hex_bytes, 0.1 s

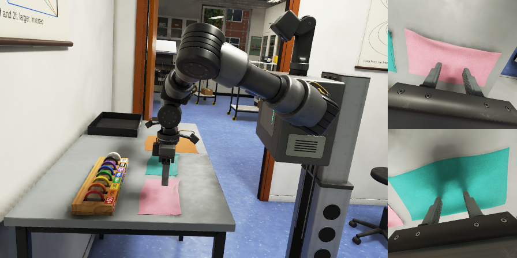R -73 438 1208, 0 100 0, -3 0 100, 48. L -56 402 921, 0 100 0, 5 0 -100, 48. Base. Camera 464, 2 25 97, 100 -9 0

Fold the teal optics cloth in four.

8028048178008008008F78008008008008008008FC800800800
